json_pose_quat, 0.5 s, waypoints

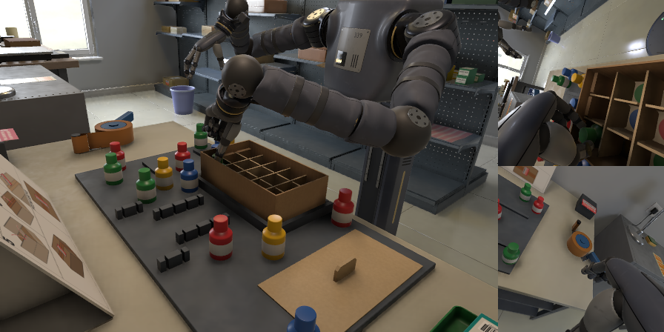R 473 -246 191, 0 0 -100, 100 0 0, 96, tips 15 -12 123, 21 106 124, 4 106 125, -13 107 122, -28 104 102. L 584 165 89, 30 -13 -94, 39 92 0, 9, tips 16 -30 124, 16 -62 125, 7 -45 63, -10 -42 56, -22 -42 51. Base. Camera 824 847 386, -38 -83 -41, -91 41 3
{"right": {"position": [0.473, -0.246, 0.191], "rotation": [0.000, -0.707, -0.707, 0.000], "gripper": 0.096, "thumb": [0.015, -0.012, 0.123], "index": [0.021, 0.106, 0.124], "middle": [0.004, 0.106, 0.125], "ring": [-0.013, 0.107, 0.122], "little": [-0.028, 0.104, 0.102]}, "left": {"position": [0.584, 0.165, 0.089], "rotation": [0.164, 0.198, 0.966, -0.033], "gripper": 0.009, "thumb": [0.016, -0.030, 0.124], "index": [0.016, -0.062, 0.125], "middle": [0.007, -0.045, 0.063], "ring": [-0.010, -0.042, 0.056], "little": [-0.022, -0.042, 0.051]}, "base": [0.000, 0.000, 0.000]}

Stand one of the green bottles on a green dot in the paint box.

{"right": {"position": [0.472, -0.246, 0.191], "rotation": [-0.001, -0.707, -0.707, 0.000]}, "left": {"position": [0.584, 0.165, 0.092], "rotation": [0.160, 0.191, 0.968, -0.031], "gripper": 0.013, "thumb": [0.015, -0.026, 0.124], "index": [0.015, -0.066, 0.126], "ring": [-0.011, -0.042, 0.056], "little": [-0.021, -0.041, 0.051]}}
